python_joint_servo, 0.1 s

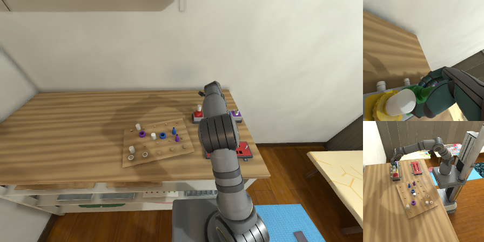R joints -26 36 -37 80 -10 47 58, 597 -71 66, -1 1 -100, 58 -81 -1, 37, tips 13 13 105, 21 63 105, 5 63 105. Torso joints 449. Base. Camera 20 157 583, 70 -2 -72, -3 -100 0
arm.servo_j([-0.460, 0.636, -0.654, 1.391, -0.172, 0.829, 1.020])
arm.gripper.move(0.037)
arm.move_thumb(0.013, 0.013, 0.105)
arm.move_index(0.021, 0.063, 0.105)
arm.move_middle(0.005, 0.063, 0.105)
torso.move(0.449)
base.move(0.000, 0.000, 0.000)

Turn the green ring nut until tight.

arm.servo_j([-0.115, 0.442, -0.290, 1.577, -0.003, 0.509, 0.212])
arm.gripper.move(0.038)
arm.move_thumb(0.012, 0.013, 0.105)
arm.move_middle(0.005, 0.065, 0.105)
